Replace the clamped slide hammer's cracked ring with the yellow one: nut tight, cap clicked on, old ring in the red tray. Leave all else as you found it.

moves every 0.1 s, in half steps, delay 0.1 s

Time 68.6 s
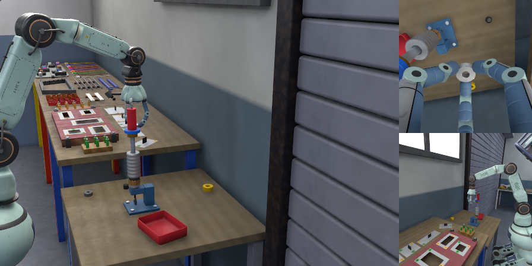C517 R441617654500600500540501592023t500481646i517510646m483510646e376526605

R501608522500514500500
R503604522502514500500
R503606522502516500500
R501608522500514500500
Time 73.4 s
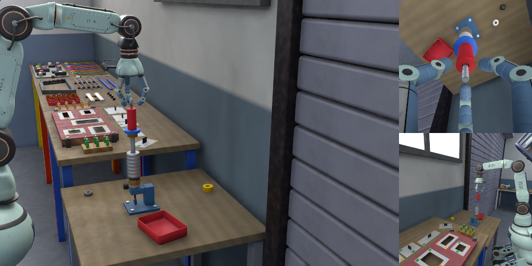C517 R442588628500600500562500578043t500471647i525515647m474515647e364520593

R500530500t500505500i496497500m504498500
R500514500500502500500
R500504500500504500500t500505500i496497500m505498500
Rt500505500i496497500m505498500
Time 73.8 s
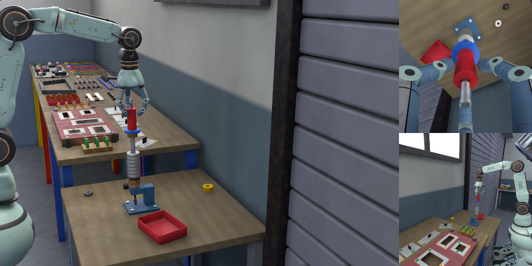C517 R442595628500600500562500578037t500474647i523513647m477513647e364520593

Rt500505500i496497500m504497500
Rt500502499i498499499m502498499
Rt500506497i492496496m508495496
Rt500511495i486492493m514492493
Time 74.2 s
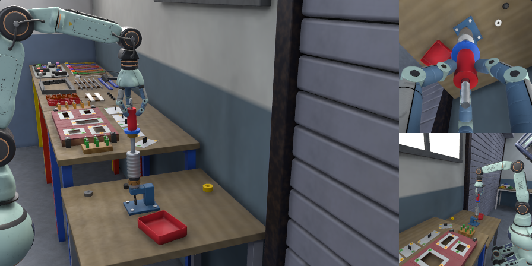C517 R442595628500600500563500577030t500478647i520511647m480512647e364520593

Rt500513494i484491492m516491492
R500496500
R500486500
R500470500t500511495
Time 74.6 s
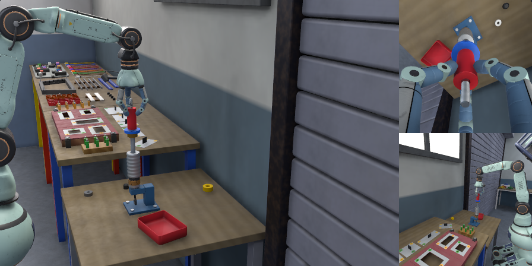C517 R442595628500600500563500577026t500479646i519510646m482511646e364520593

R500442500
R500416500
R500400500
R500394500
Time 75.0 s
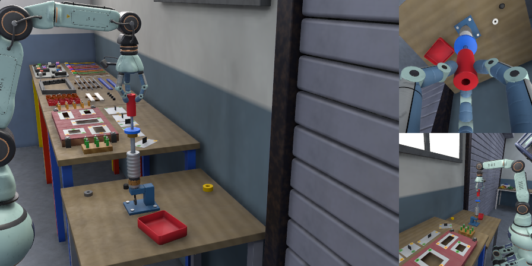C517 R442580628500600500563500577026t500479646i519510646m482511646e363520593

R502404502
R502420506
R503450516
R504482528
